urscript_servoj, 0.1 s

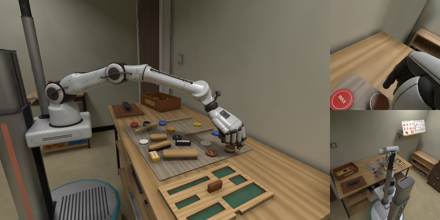R joints 34 66 40 -33 44 47, 800 -523 54, 26 7 -96, 26 -96 0, 38, tips 21 25 177, 22 107 178, 9 62 106, -14 57 94, -30 55 85. Torso joints 478. Base. Camera 203 -1056 440, 40 87 -29, 91 -41 1
servoj([0.5950, 1.1498, 0.6999, -0.5787, 0.7711, 0.8251])
rq_move(184)
set_thumb([0.021, 0.025, 0.177])
set_index([0.022, 0.107, 0.178])
set_middle([0.009, 0.062, 0.106])
set_ring([-0.014, 0.057, 0.094])
set_little([-0.030, 0.055, 0.085])
set_torso([0.478])
set_base([0.000, 0.000, 0.0000])

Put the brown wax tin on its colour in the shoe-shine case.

servoj([0.5968, 1.1482, 0.7096, -0.5728, 0.7589, 0.8299])
set_thumb([0.021, 0.026, 0.177])
set_ring([-0.015, 0.057, 0.094])
